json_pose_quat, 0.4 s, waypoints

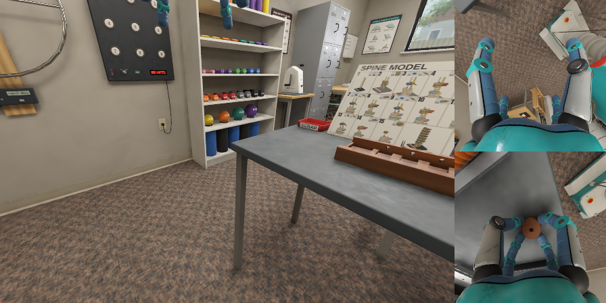R 445 -449 13, 0 0 -100, -3 100 0, 35, tips 0 -22 123, 25 0 124, 0 26 124, -22 0 124. L 361 259 308, 0 0 -100, 0 -100 0, 126, tips 0 73 123, 73 0 123, 0 -73 123, -73 0 123. Base. Head 36 24. Camera 152 55 226, 74 54 -41, 59 -81 0
{"right": {"position": [0.445, -0.449, 0.013], "rotation": [0.002, -0.013, 1.000, 0.001], "gripper": 0.035, "thumb": [0.000, -0.022, 0.123], "index": [0.025, 0.000, 0.124], "middle": [0.000, 0.026, 0.124], "ring": [-0.022, 0.000, 0.124]}, "left": {"position": [0.361, 0.259, 0.308], "rotation": [0.000, 1.000, 0.000, -0.001], "gripper": 0.126, "thumb": [0.000, 0.073, 0.123], "index": [0.073, 0.000, 0.123], "middle": [0.000, -0.073, 0.123], "ring": [-0.073, 0.000, 0.123]}, "base": [0.000, 0.000, 0.000], "head": [0.630, 0.419]}

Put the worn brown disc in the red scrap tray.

{"right": {"position": [0.445, -0.450, 0.018], "rotation": [0.001, -0.013, 1.000, -0.002], "gripper": 0.016, "thumb": [0.000, -0.009, 0.117], "index": [0.006, 0.000, 0.115], "middle": [0.000, 0.007, 0.116], "ring": [-0.003, 0.000, 0.115]}, "base": [0.001, 0.000, 0.000]}
